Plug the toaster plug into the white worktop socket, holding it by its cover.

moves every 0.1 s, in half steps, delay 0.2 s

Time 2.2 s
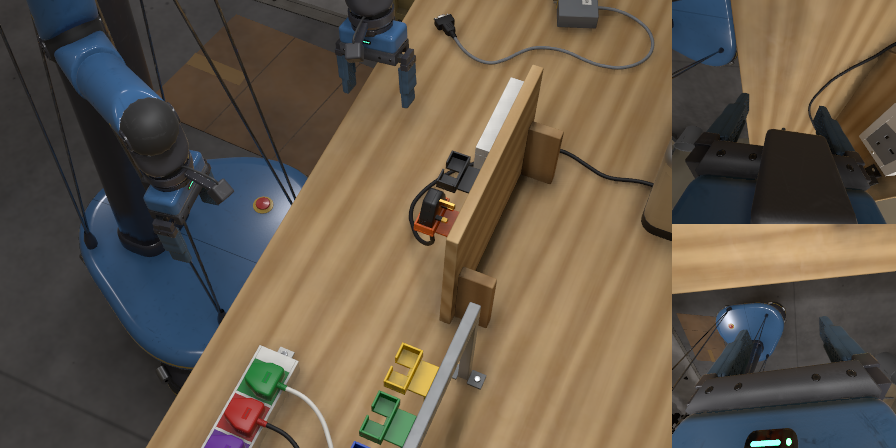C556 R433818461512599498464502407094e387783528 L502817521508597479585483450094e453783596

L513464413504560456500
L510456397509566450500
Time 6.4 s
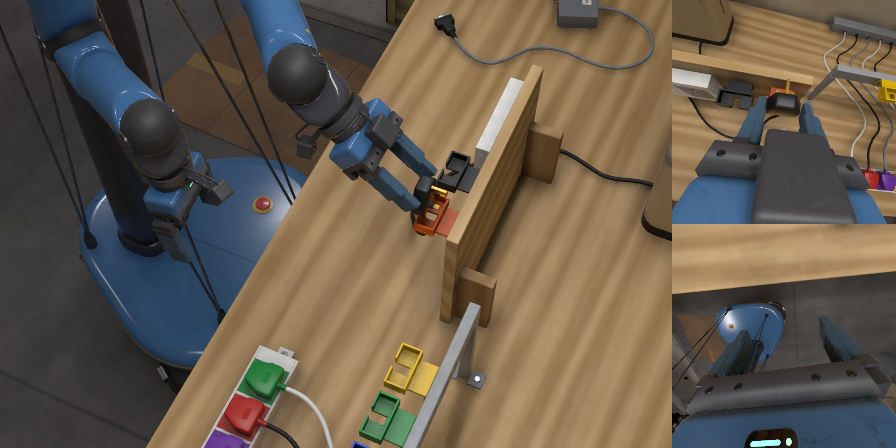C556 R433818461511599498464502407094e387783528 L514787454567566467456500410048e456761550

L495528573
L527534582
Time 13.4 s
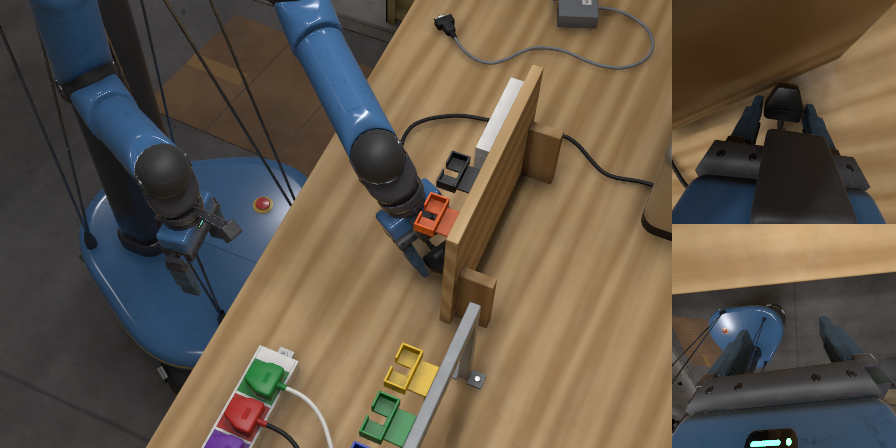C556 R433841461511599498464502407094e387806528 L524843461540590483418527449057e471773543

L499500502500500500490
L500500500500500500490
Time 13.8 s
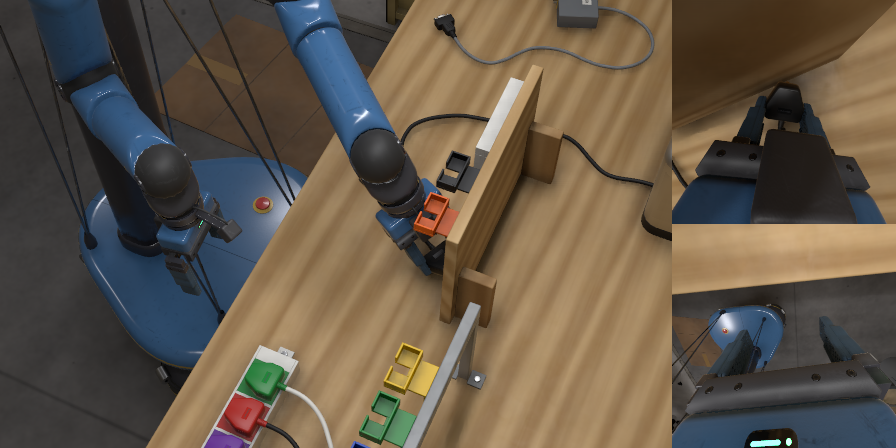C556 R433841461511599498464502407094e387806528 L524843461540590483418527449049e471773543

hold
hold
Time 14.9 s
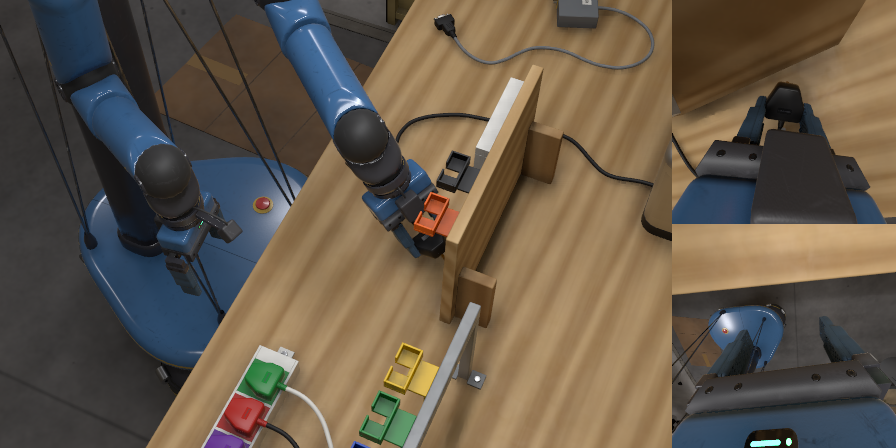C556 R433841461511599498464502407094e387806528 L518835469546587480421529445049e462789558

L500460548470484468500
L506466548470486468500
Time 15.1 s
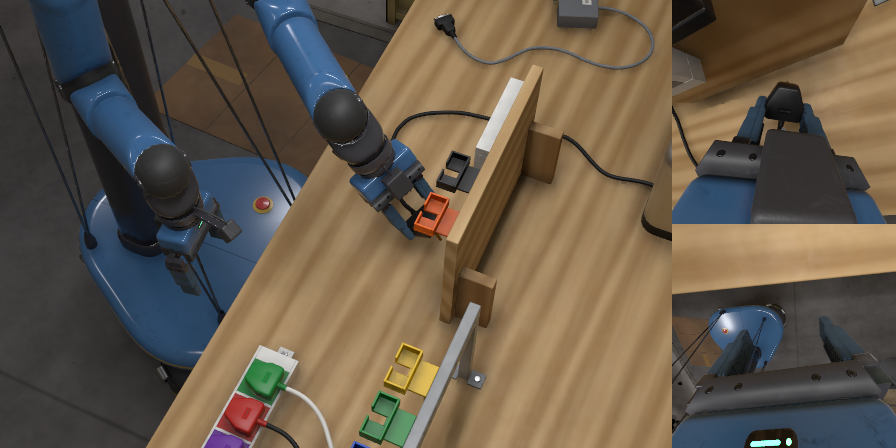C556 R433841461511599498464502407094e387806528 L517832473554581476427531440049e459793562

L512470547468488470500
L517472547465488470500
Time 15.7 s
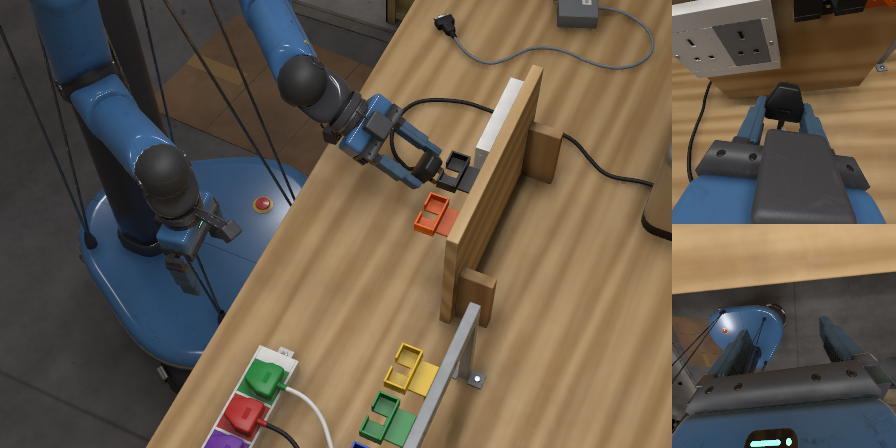C556 R433841461511599498464502407094e387806528 L521820491582542461449525418049e449806591

L526478552464496471500
L532480552464498471500
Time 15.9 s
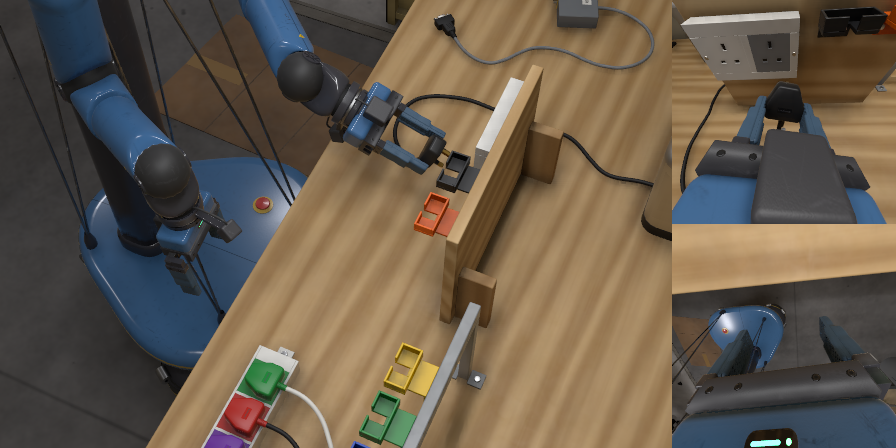C556 R433841461511599498464502407094e387806528 L523818495586531459453520414049e448807595

L537482551466500473500
L541486538472502478500
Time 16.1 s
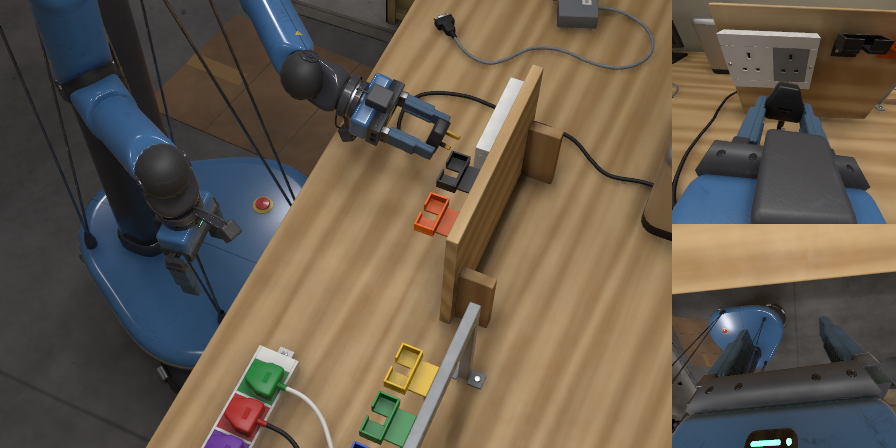C556 R433841461511599498464502407094e387806528 L527815502590512457456511411049e446808603

L541492523481502486500
L539496507489500491500
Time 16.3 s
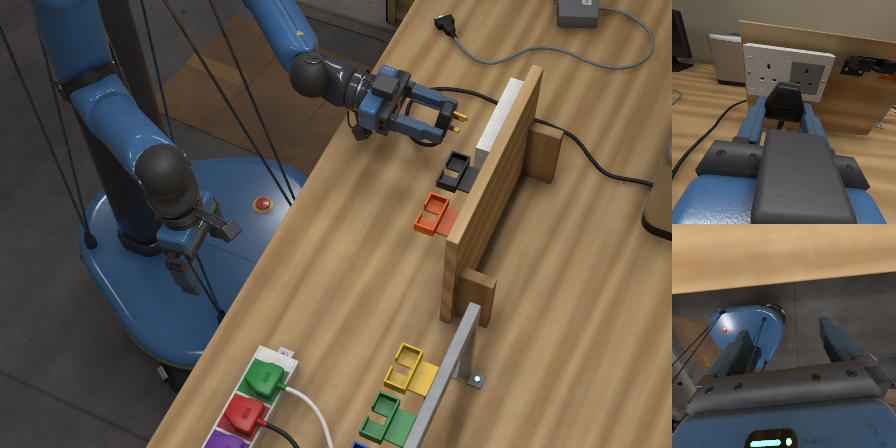C556 R433841461511599498464502407094e387806528 L531813507590498456456504410049e445808606

L534500498
L521500494
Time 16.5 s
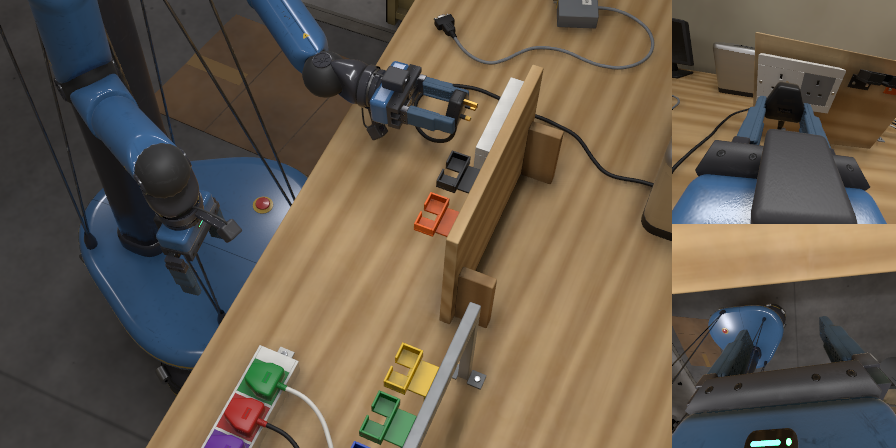C556 R433841461511599498464502407094e387806528 L536813509589491456456500410049e446808604

L511500496
hold
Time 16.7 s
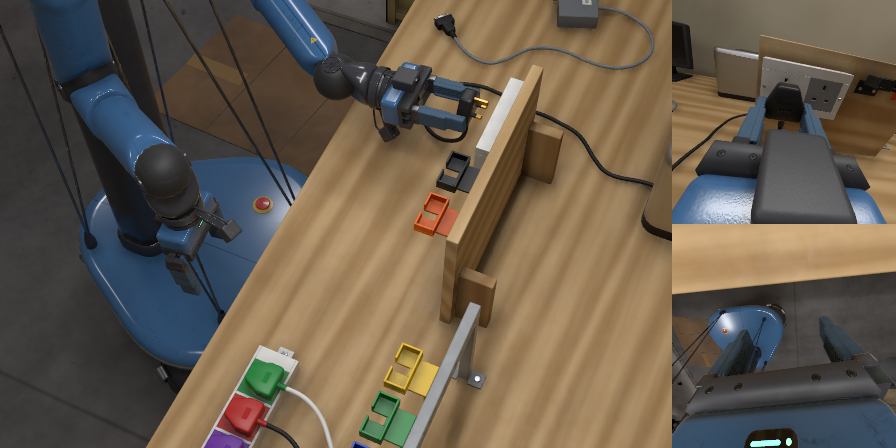C556 R433841461511599498464502407094e387806528 L539813509589489456456500410049e447808603

hold
hold
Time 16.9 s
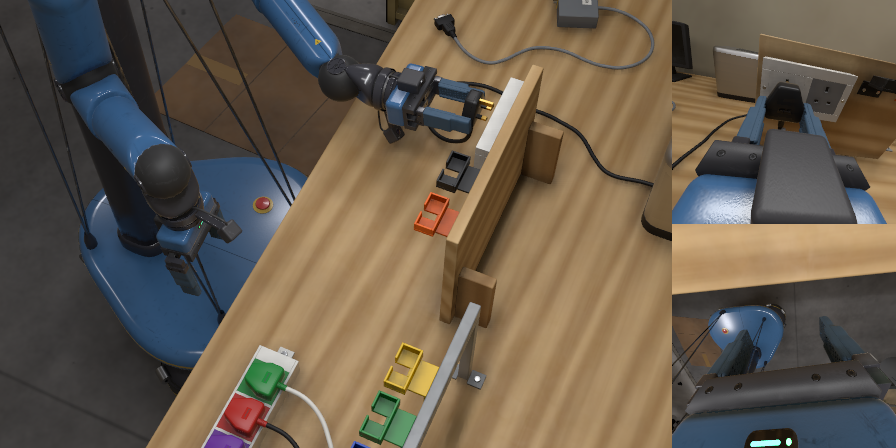C556 R433841461511599498464502407094e387806528 L540813508589490457456500410049e448808602

hold
L504498498
L507498495
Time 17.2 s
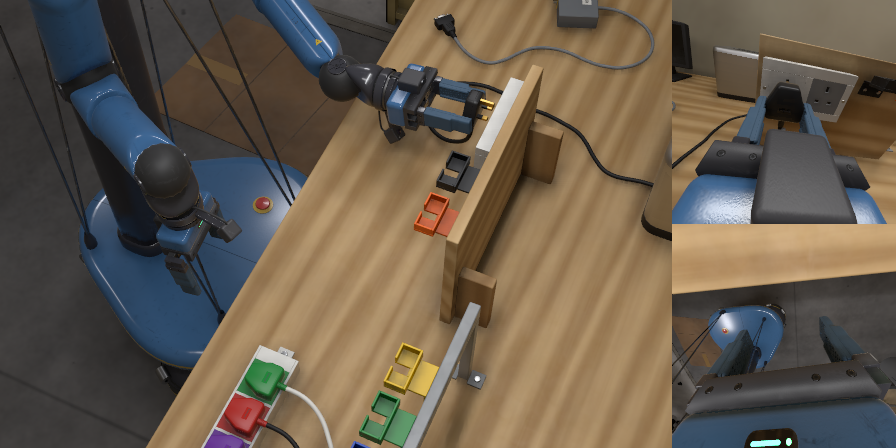C556 R433841461511599498464502407094e387806528 L540813508589490456456500410049e448808602

L510498495
L510498495
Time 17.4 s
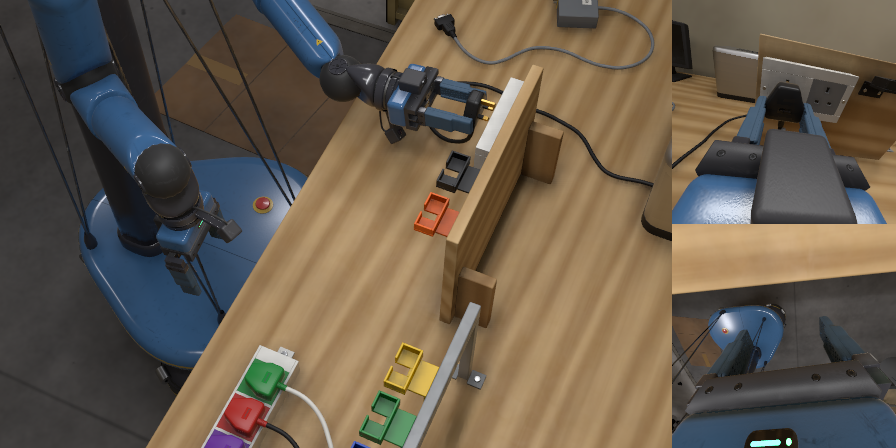C556 R433841461511599498464502407094e387806528 L541813508589490456456500410049e448808601

L511500494
L514500493
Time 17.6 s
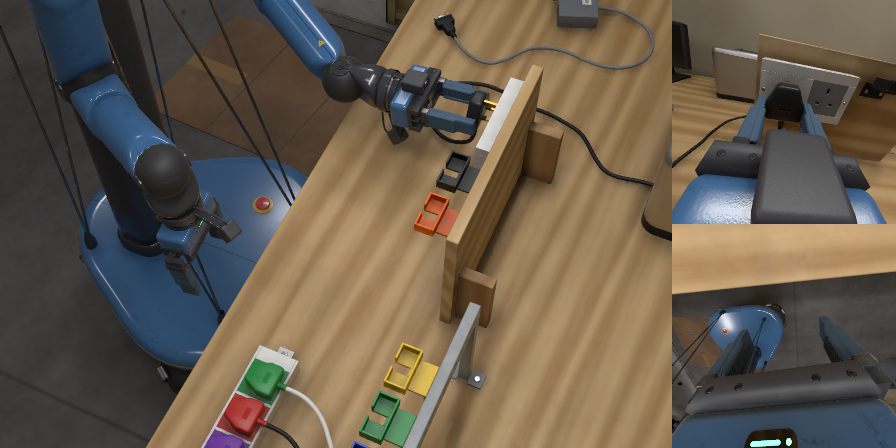C556 R433841461511599498464502407094e387806528 L542813507589490456456500410049e449807601

L517498493
L517498493
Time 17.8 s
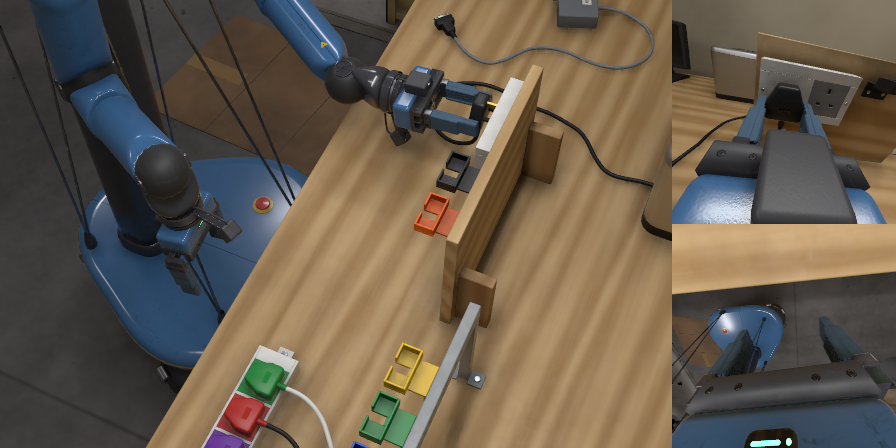C556 R433841461511599498464502407094e387806528 L543813506589490456456500410049e450807599

L518498492
L519498490
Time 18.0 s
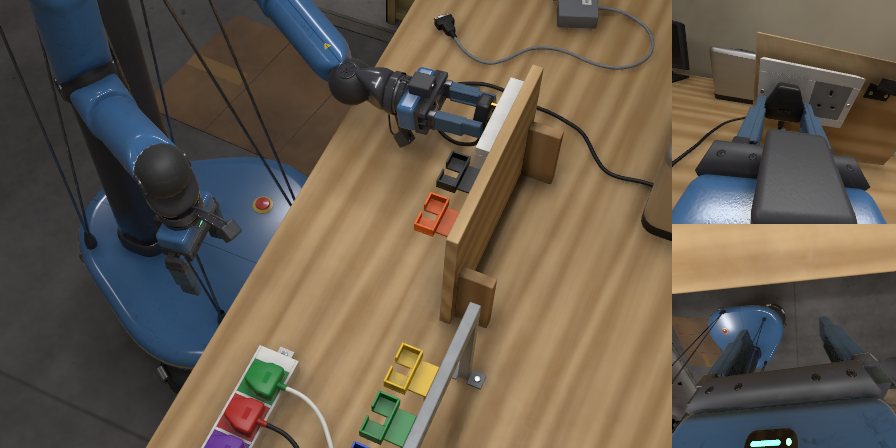C556 R433841461511599498464502407094e387806528 L544813506589490456456500410049e450807599

L517498493
L514498493
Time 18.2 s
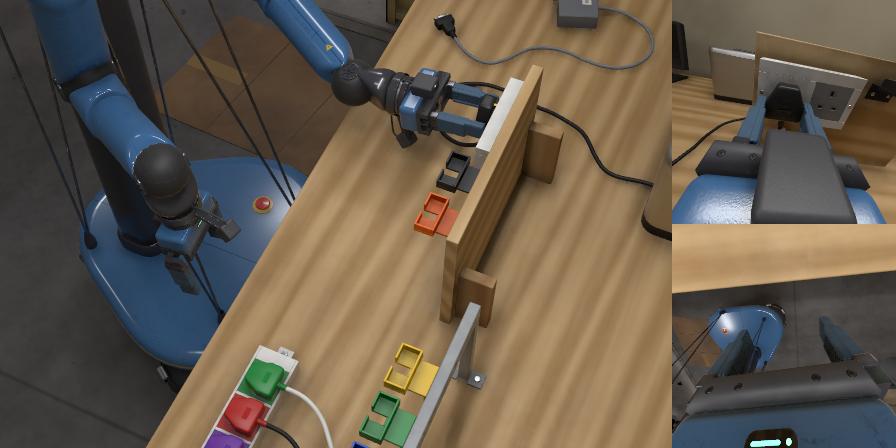C556 R433841461512599498464502407094e387806528 L545813506589489456456500410049e451807598

hold
hold
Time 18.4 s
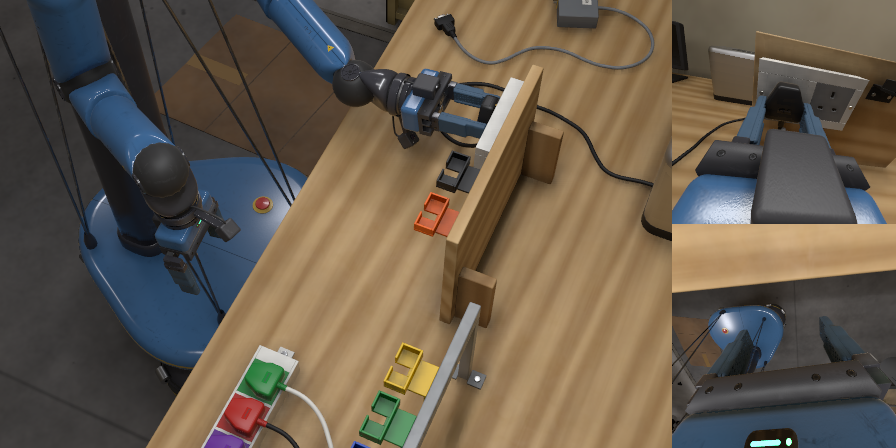C556 R433841461512599498464502407094e387806528 L546813505589489456456500410049e451807597

L507498498500500503510
L503498500500500503515
L501498498500500500500
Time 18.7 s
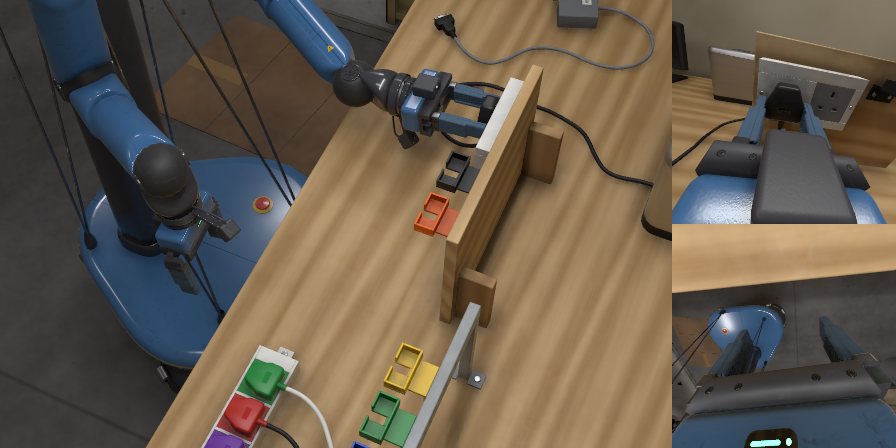C556 R433841461512599498464502407094e387806528 L546813505589489456456500410049e451807597

hold
hold
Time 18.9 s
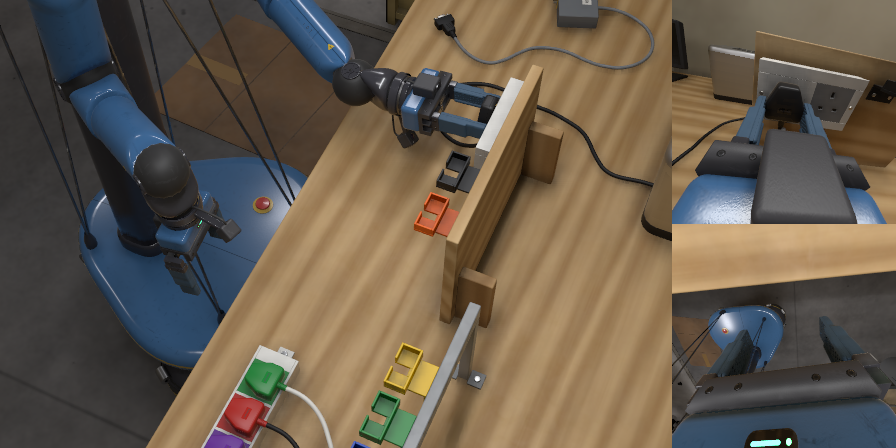C556 R433841461511599498464502407094e387806528 L546813505589490456456500410057e451807598

L495498503
L477502511
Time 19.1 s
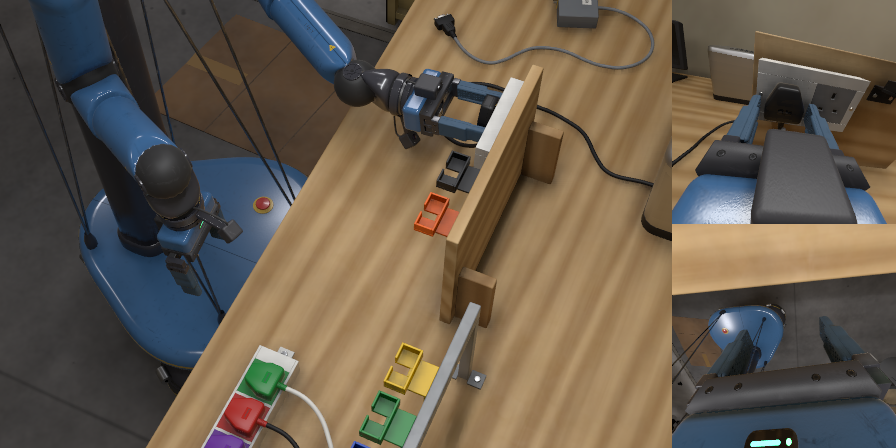C556 R434842461511599498464502407094e387806528 L546813505589490456456500410064e451807597

L463504518500500500476
L474502514503500505500
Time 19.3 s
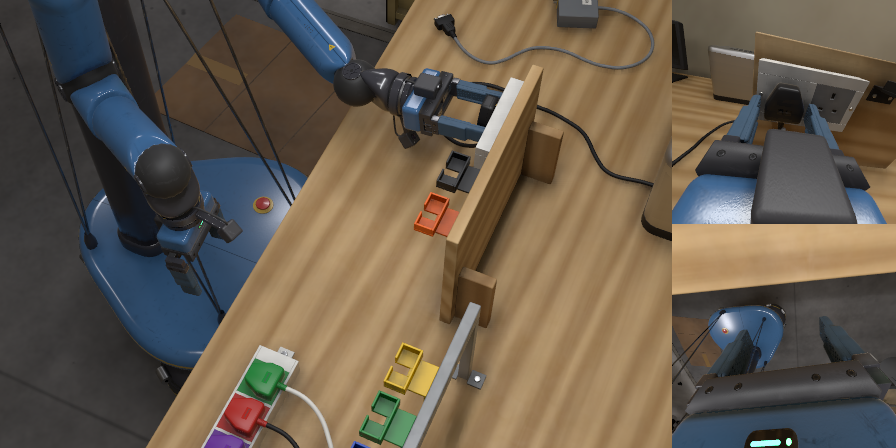C556 R433841461511599498464502407094e387806528 L545813506589490456456500410064e450807599

L492500506505500512460
L496500502508500518460
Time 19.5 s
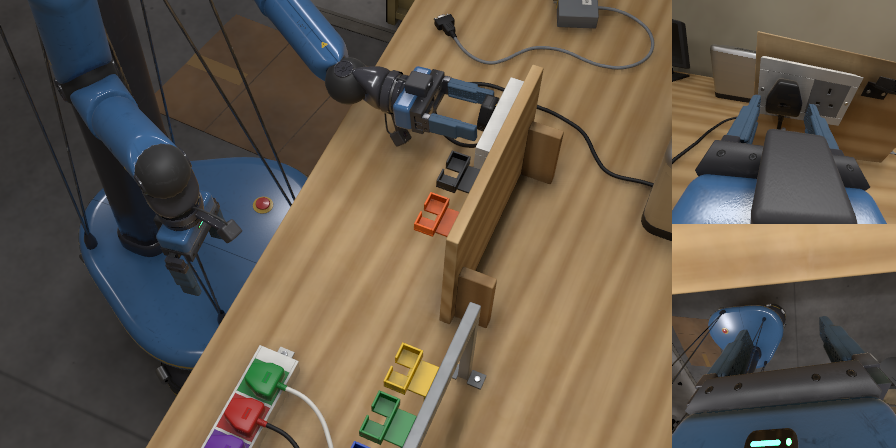C556 R433841461511599498464502407094e387806528 L541813508590491456456500410064e448808602

L496498502513500525460
L496496502515500529461
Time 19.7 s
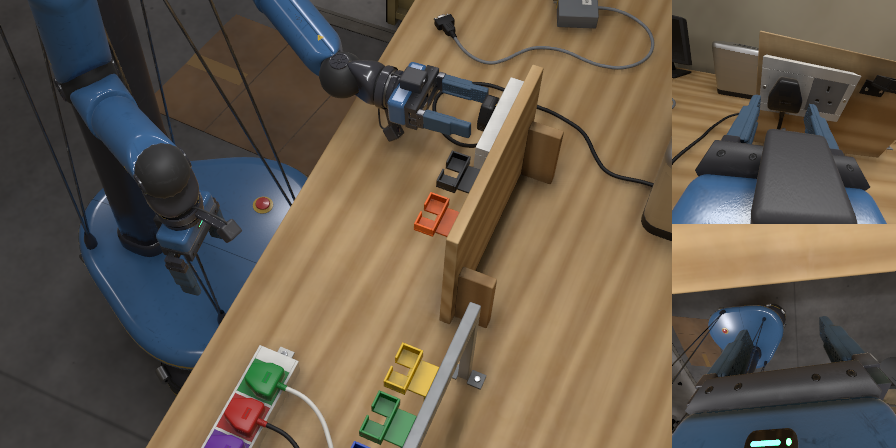C556 R433841461511599498464502407094e387806528 L540813508590497456456500410062e447808603

L496496502513500530500
L496496502513500530500
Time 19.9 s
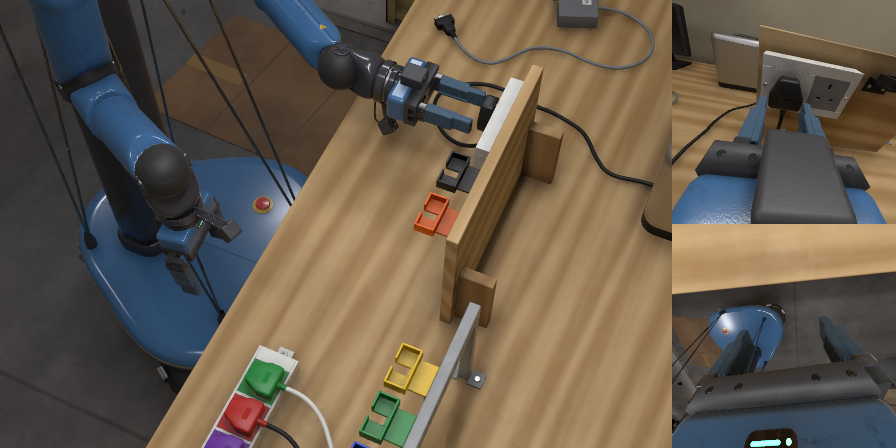C556 R433841461511599498464502407094e387806528 L540813508590505456456500410040e447808603

L497496500516500530500
L497498500516500530500
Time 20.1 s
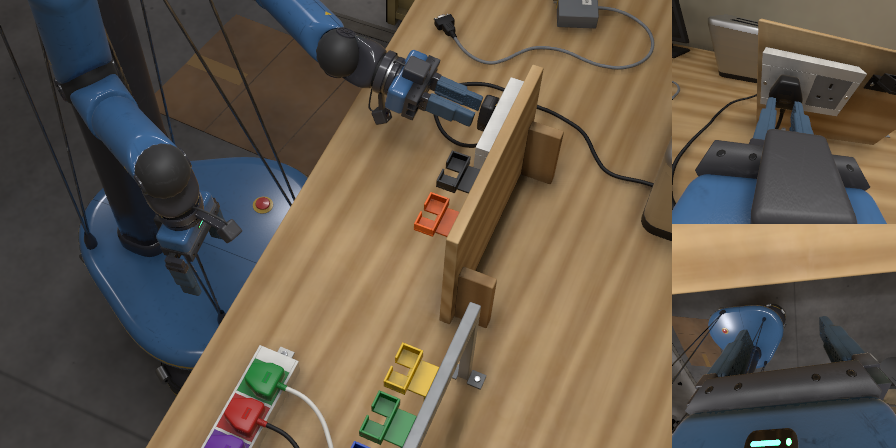C556 R433841461511599498464502407094e387806528 L539813509589518457456500410024e447808603

L497498500515500529500
L499496502513500530500
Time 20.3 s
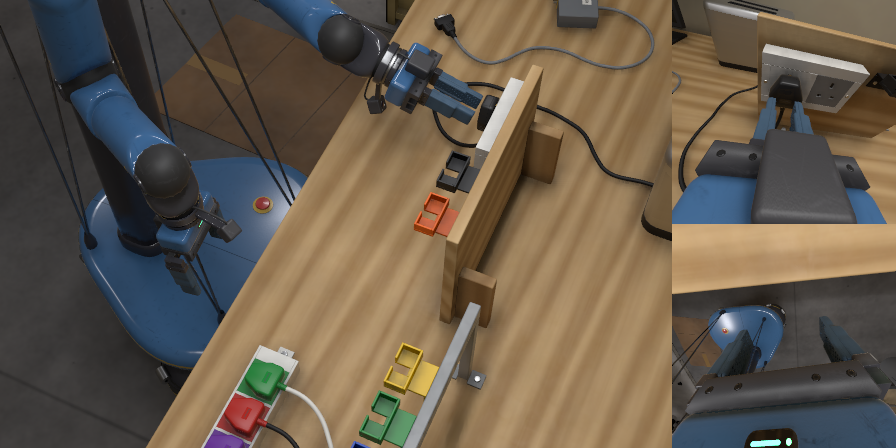C556 R433841461511599498464502407094e387806528 L539812509585533459456500410015e449807600

L499496502513500530500
L497498500515500529500
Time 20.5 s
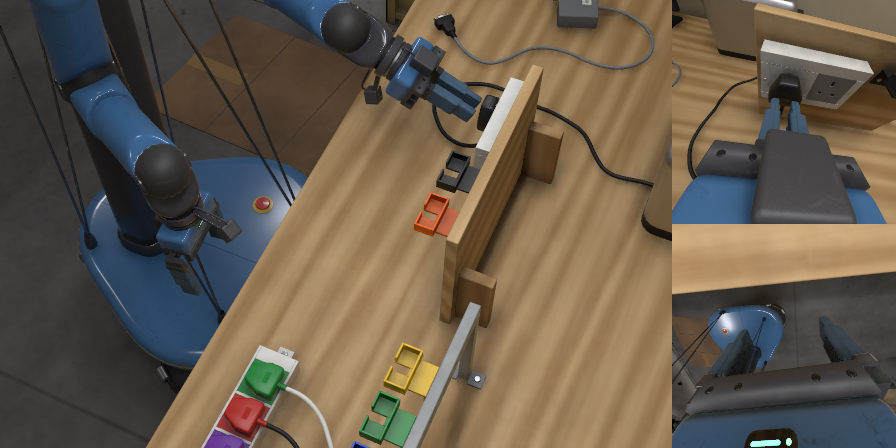C556 R433841461511599498464502407094e387806528 L539812509582542460456500410015e450807598

L497502500514500526500
L500500500508500518500
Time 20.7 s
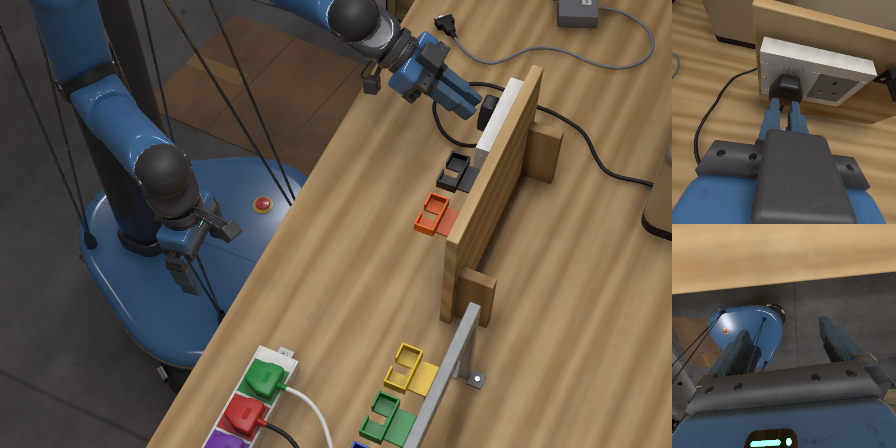C556 R433841461511599498464502407094e387806528 L539812509576553463456500410015e453806595

L500500500505500510500
L503502500
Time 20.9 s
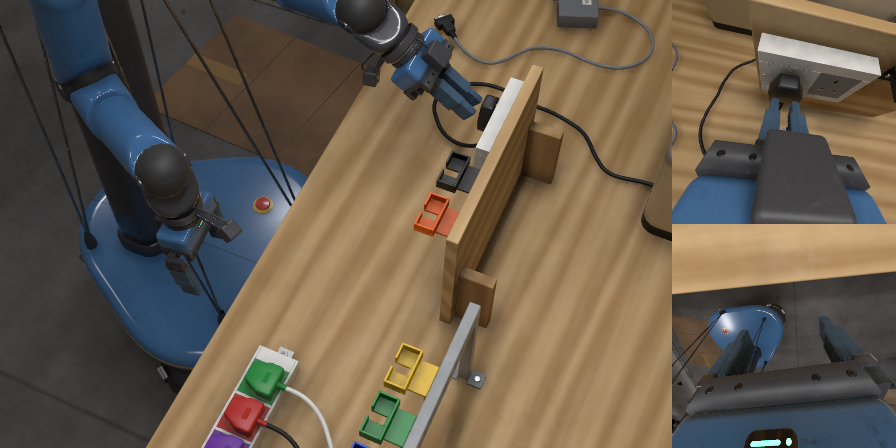C556 R433841461511599498464502407094e387806528 L538812509570562466456501410015e456805591

L508502497
L512502495
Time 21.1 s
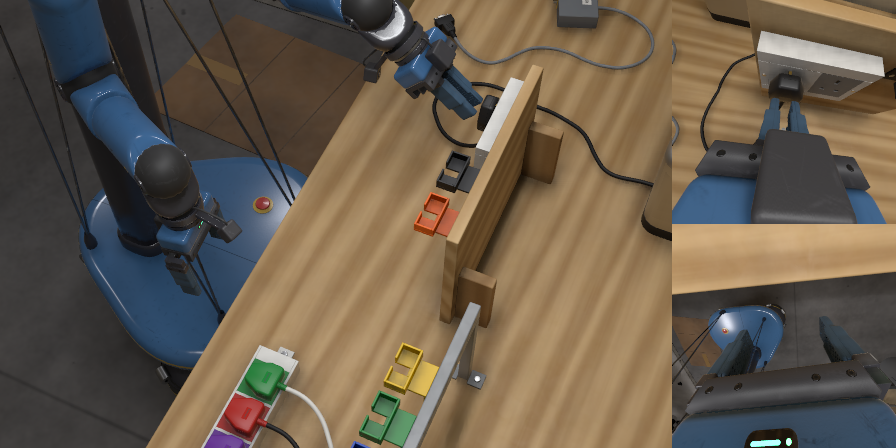C556 R433841461511599498464502407094e387806528 L538812509568566467456501410015e457804589

L514500493
L517498493
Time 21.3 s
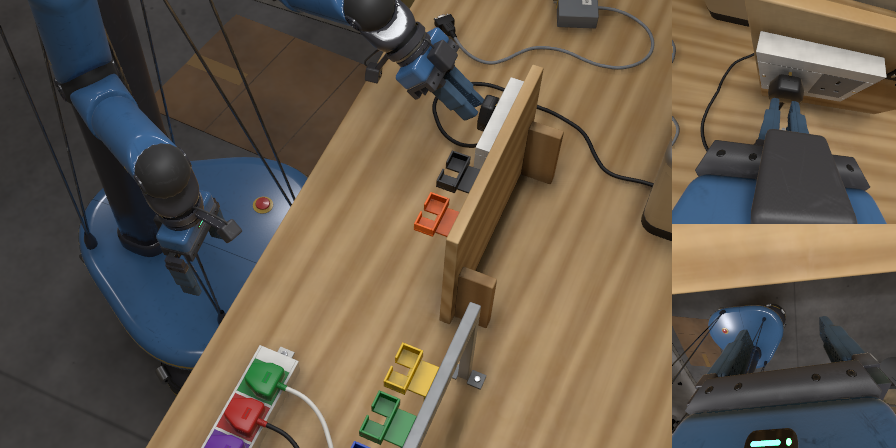C556 R433841461511599498464502407094e387806528 L539812509568566467456501410015e458804589

L521498492
L526500488
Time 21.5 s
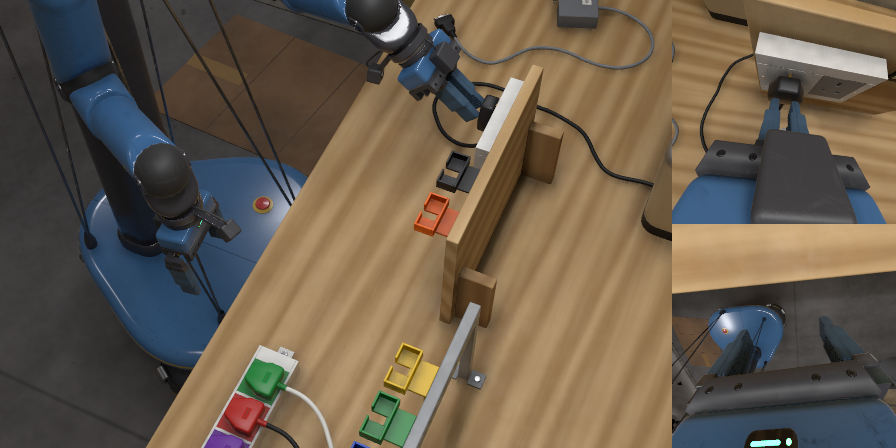C556 R433841462512599498464502407094e387806528 L539812508567566467456501410015e459804588

L529502488
L532500488498500499500
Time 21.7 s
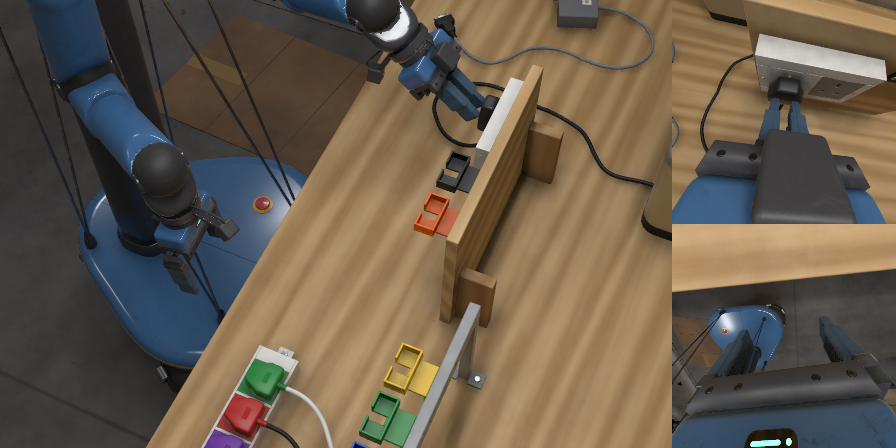C556 R433841462512599497464502407094e387806528 L540812508567567467456501410015e459804587

L530502487
hold
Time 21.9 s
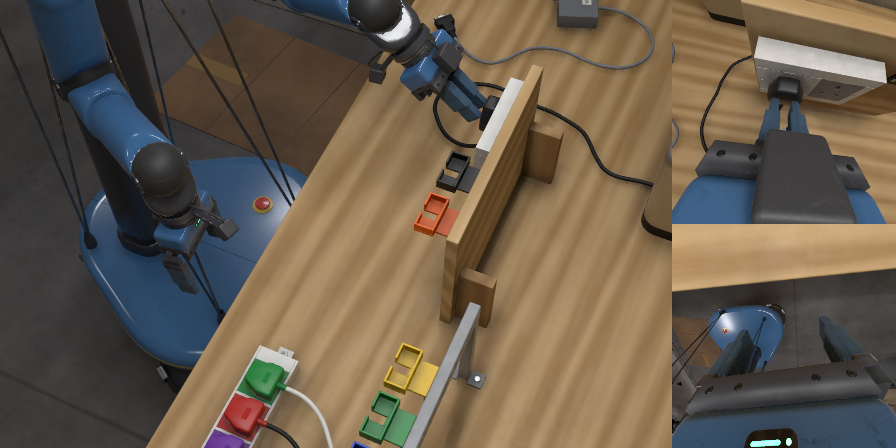C556 R433841462512599497464502407094e387806528 L541812508567567468456501410015e459803587

hold
L529502488
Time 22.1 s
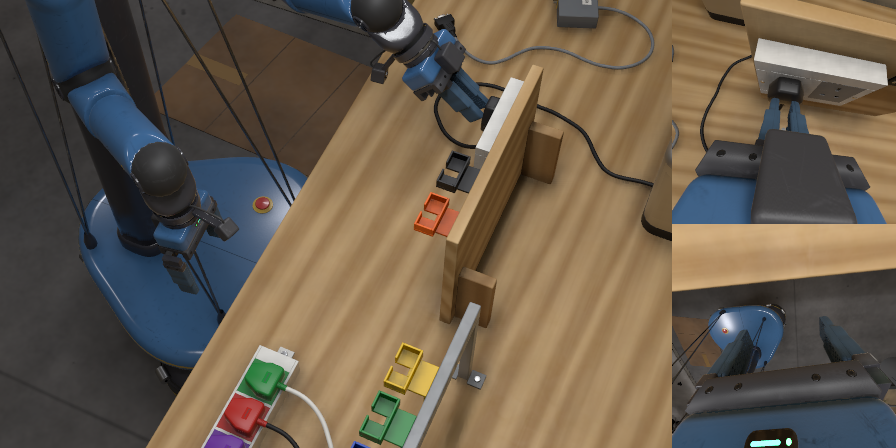C556 R432841462512599497464502407094e387806528 L541812508566567468456501410015e460803586

hold
L526502488
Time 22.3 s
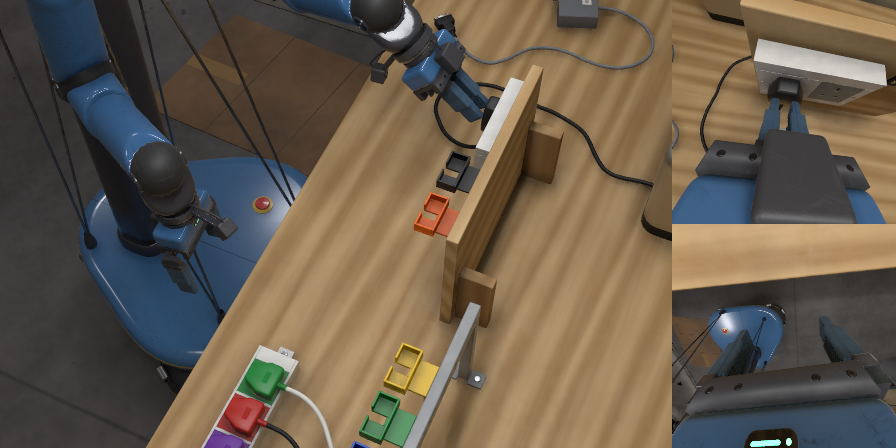C556 R432841462512599497464502407094e387806528 L541812508566567468456501410015e460803586

L512502495
L493500505497500497540
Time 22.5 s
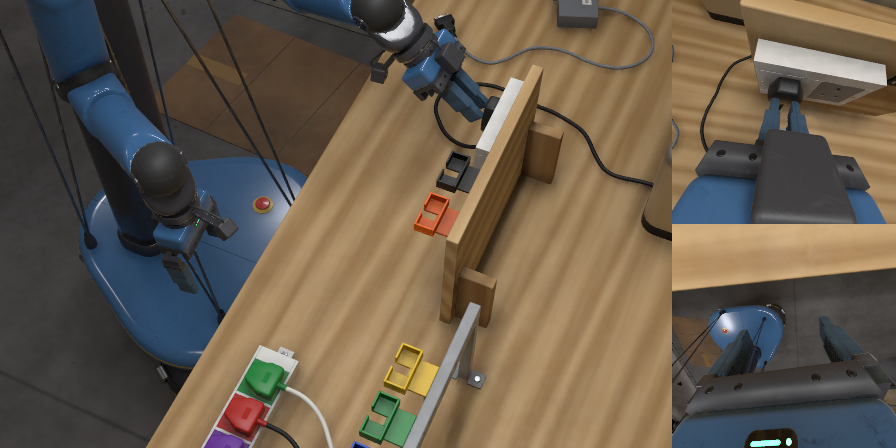C556 R432841462512599497464502407094e387806528 L541812508566567468456501410015e460803586

L466498518498500499540
L440486530500500500540
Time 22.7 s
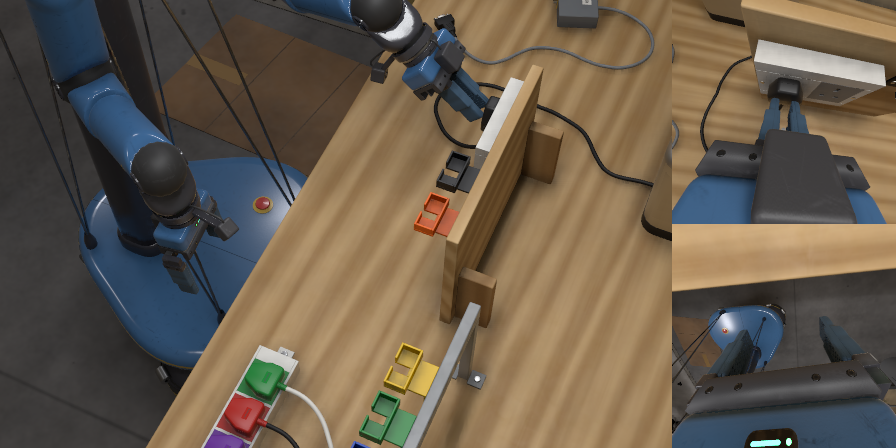C556 R433841461512599498464502407094e387806528 L541812508567567467456500410015e459804587

L427474535498500499540
L431472533498500499540
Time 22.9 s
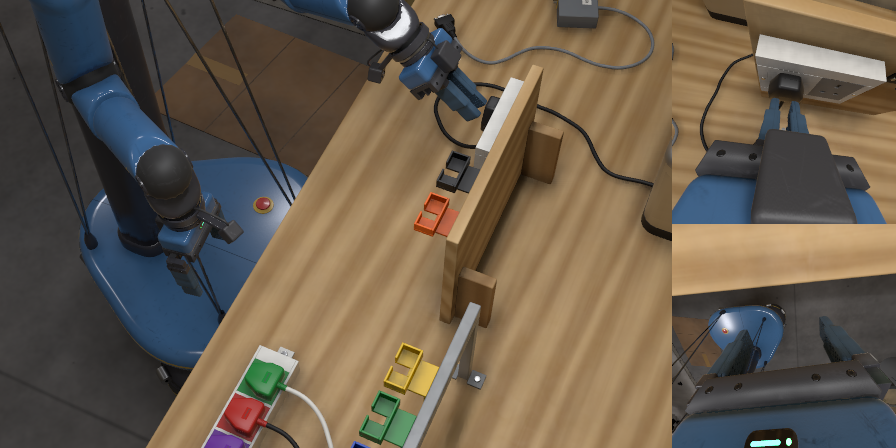C556 R434842461511599498464502407094e387806528 L538812509567567467456500410015e457805589

L448478526501500498540
L468486515502498501540
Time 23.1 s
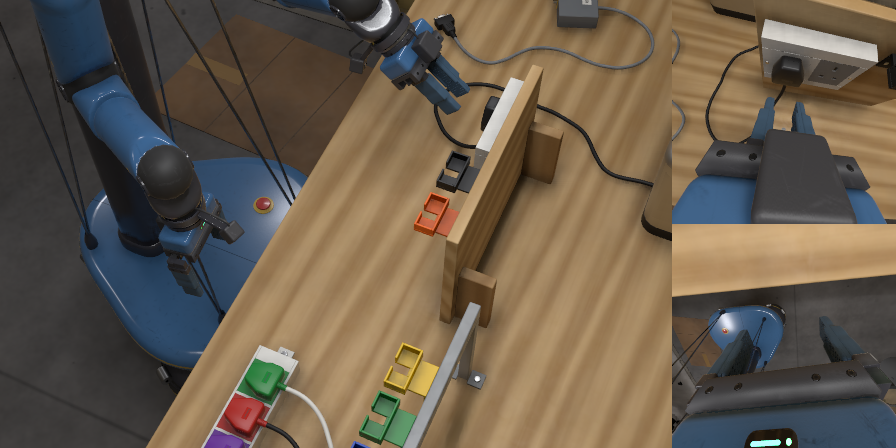C556 R433841461511599498464502407094e387806528 L528808514567566467456500410042e452806595

L486494507502498501530
L497500503500500500500
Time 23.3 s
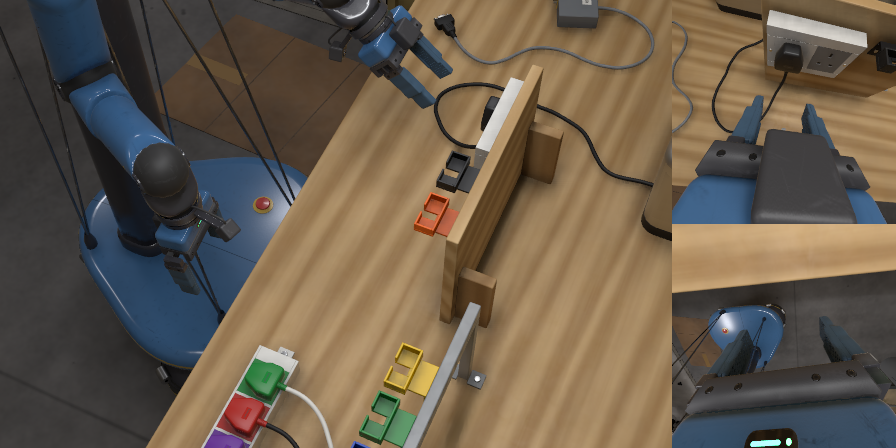C556 R433841462512599498464502407094e387806528 L524806516567566467456500410064e451807596

hold
hold
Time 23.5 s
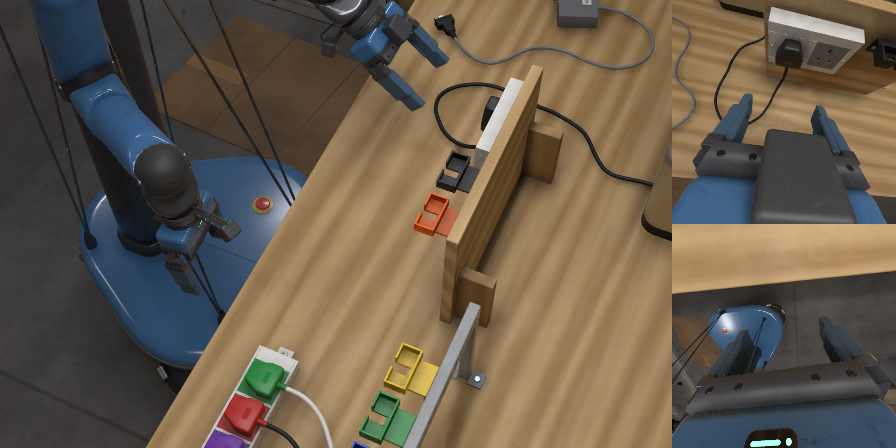C556 R433841461511599498464502407094e387806528 L522806517567566468456500410093e450807597

L498498499
hold
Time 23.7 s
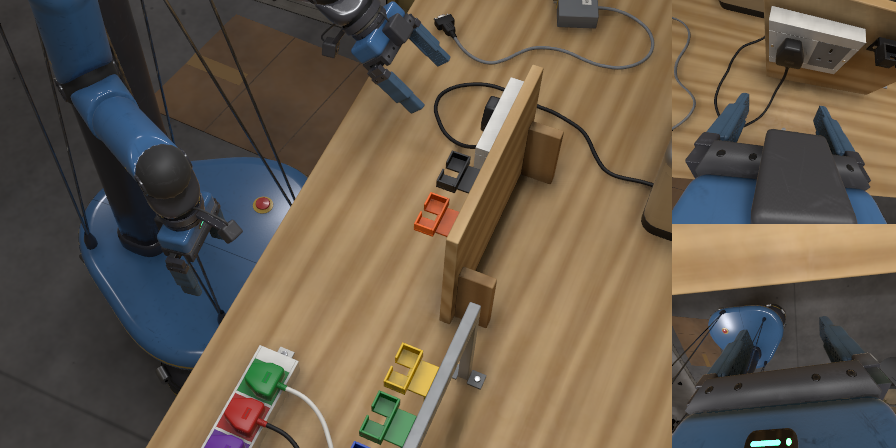C556 R434842461511599498464502407094e387806528 L522806517567566467456500410094e450807597

hold
hold
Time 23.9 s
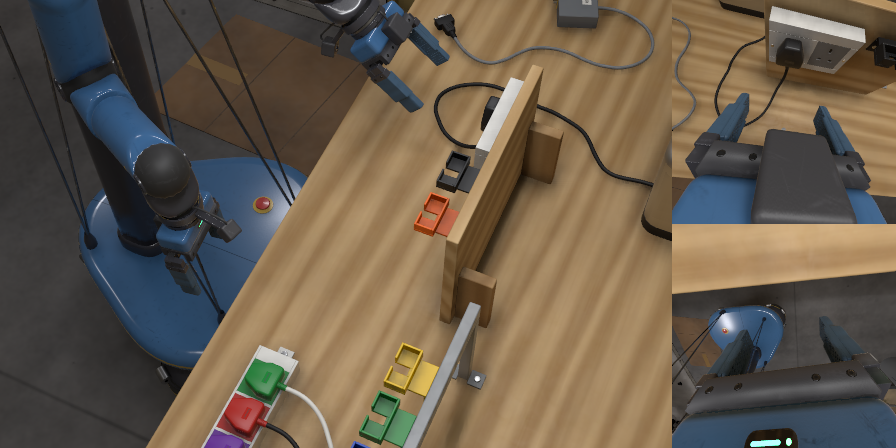C556 R433841461511599498464502407094e387806528 L522806517567566467456500410094e450807597

hold
hold
